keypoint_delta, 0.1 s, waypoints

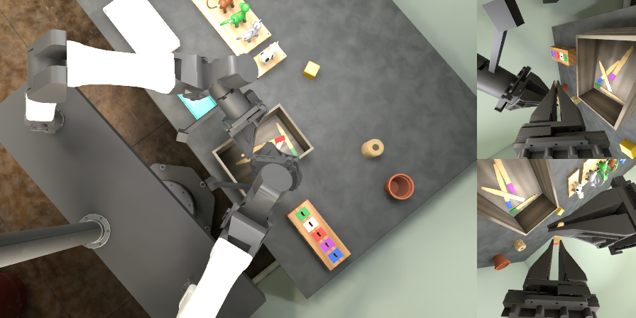R 73 808 121, 41 58 70, -24 -68 70, 11. L 25 813 107, 58 47 -67, -24 88 42, 3. Camera 1814, 1 99 12, 100 -1 0

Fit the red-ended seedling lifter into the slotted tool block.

R500500500498497504500503498 L500500500501496498499504502
